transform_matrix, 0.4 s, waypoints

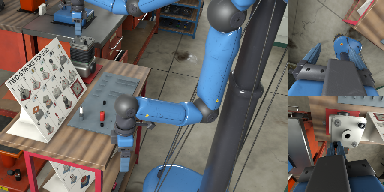R 661 -433 1022, 0 0 -100, -6 100 0, 12. L 347 348 940, 0 0 -100, 17 -99 0, 94. Base. Camera 309 1145 1775, -1 -81 -58, -100 -4 8
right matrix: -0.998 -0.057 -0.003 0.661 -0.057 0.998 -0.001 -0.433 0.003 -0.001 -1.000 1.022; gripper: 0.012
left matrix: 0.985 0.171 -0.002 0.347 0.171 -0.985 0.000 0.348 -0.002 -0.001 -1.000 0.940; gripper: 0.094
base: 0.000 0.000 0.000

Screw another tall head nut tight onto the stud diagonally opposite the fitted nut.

right matrix: -0.989 0.145 -0.003 0.661 0.145 0.989 0.001 -0.433 0.003 0.000 -1.000 1.020; gripper: 0.027
left matrix: 0.985 0.171 -0.002 0.348 0.171 -0.985 0.001 0.347 -0.002 -0.001 -1.000 0.940
